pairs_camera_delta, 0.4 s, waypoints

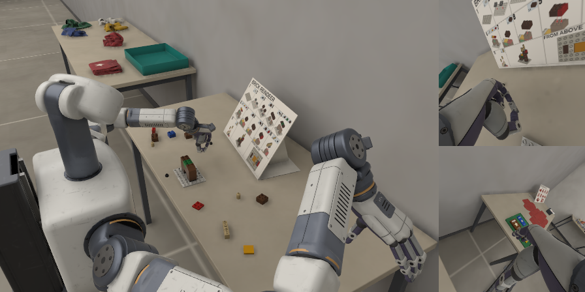R 303 201 660, 2 85 53, 80 30 -52, 96, tips 15 -12 123, 21 106 124, 4 106 125, -13 107 122, -28 104 102. L -64 14 1485, 2 85 53, -44 48 -76, 13, tips 18 -27 107, 17 -65 108, 6 -44 65, -9 -41 58, -21 -41 53. Base. Camera 853, -2 -85 -53

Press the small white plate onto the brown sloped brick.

R: position x=+0 y=+0 z=-1 | L: position x=-30 y=+11 z=-84 rotation rx=-0.2 ry=+22.2 rz=+12.7 grip=-13 thumb thumb_x=-1 thumb_y=-8 thumb_z=-3 index index_x=+2 index_y=+10 index_z=-5 middle middle_x=+0 middle_y=-1 middle_z=-2 ring ring_x=-1 ring_y=-1 ring_z=-1 little little_x=+0 little_y=-1 little_z=-1 | base forward=+0 left=+0 turn_left=+0.0
